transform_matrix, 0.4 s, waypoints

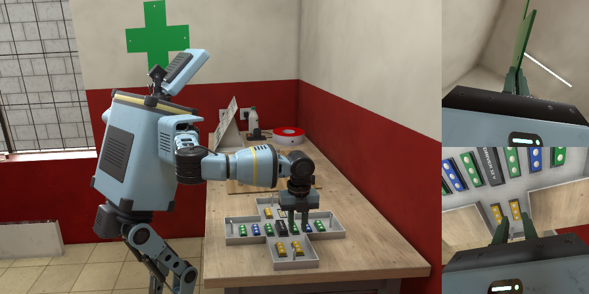R 98 -743 78, 0 0 -100, 78 -63 0, 28. L 345 343 477, 7 4 100, -87 -49 8, 4. Base. Camera -624 -1240 635, 62 72 -32, 75 -66 -5
right matrix: 0.629 0.777 -0.002 0.098 0.777 -0.629 -0.005 -0.743 -0.005 0.001 -1.000 0.078; gripper: 0.028
left matrix: -0.494 -0.867 0.071 0.345 0.869 -0.493 0.035 0.343 0.004 0.079 0.997 0.477; gripper: 0.004
base: 0.000 0.000 0.000

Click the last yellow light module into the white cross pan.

right matrix: 0.442 0.897 -0.007 0.198 0.897 -0.442 -0.003 -0.626 -0.006 -0.005 -1.000 0.100
left matrix: -0.494 -0.867 0.070 0.345 0.869 -0.493 0.030 0.342 0.008 0.075 0.997 0.478; gripper: 0.000
